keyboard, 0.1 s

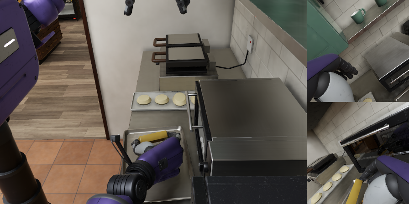R -35 686 770, -25 42 87, 96 -1 28, 71, tips 26 15 218, 26 147 219, 11 79 109, -18 75 98, -39 73 89. L -5 242 981, 0 100 0, -100 0 4, 168, tips 26 19 216, 37 -182 218, 7 -183 219, -22 -184 213, -49 -181 180. Camera 774, -3 55 83, 100 5 0

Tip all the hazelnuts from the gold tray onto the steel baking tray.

R> r4 s2 i3 e1 x15
